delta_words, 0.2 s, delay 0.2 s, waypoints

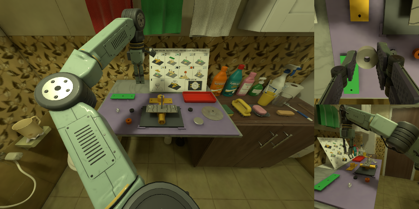R -89 259 520, 1 100 0, -1 0 -100, 30. Base. Camera 439, 0 65 76, 100 0 0

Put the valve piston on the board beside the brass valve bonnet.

R left 12 down 94 away 14 tipleft 1 close 14
